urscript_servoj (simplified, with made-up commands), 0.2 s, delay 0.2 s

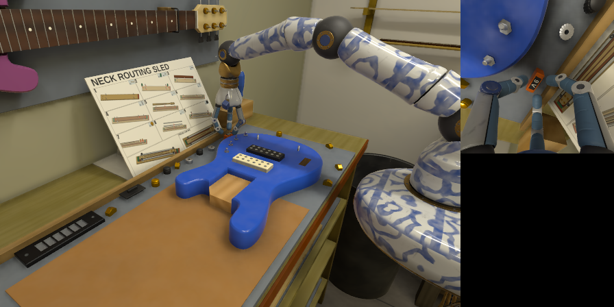R joints 4 61 -2 48 2 71 -4, 688 -50 55, 0 0 -100, 100 -2 0, 35, tips 0 -26 147, 22 12 146, -22 13 147. Torso joints 591. Base. Camera 135 755 459, 50 -74 -45, -82 -57 3
servoj([0.0622, 1.0726, -0.0435, 0.8382, 0.0394, 1.2321, -0.0714])
rq_move(192)
set_thumb([0.000, -0.026, 0.147])
set_index([0.022, 0.012, 0.146])
set_middle([-0.022, 0.013, 0.147])
set_torso([0.591])
set_base([0.000, 0.000, 0.0000])

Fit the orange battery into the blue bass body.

servoj([0.0637, 1.0888, -0.0429, 0.8485, 0.0397, 1.2050, -0.0729])
set_index([0.022, 0.013, 0.146])
set_middle([-0.022, 0.013, 0.146])
set_base([0.000, 0.000, -0.0005])
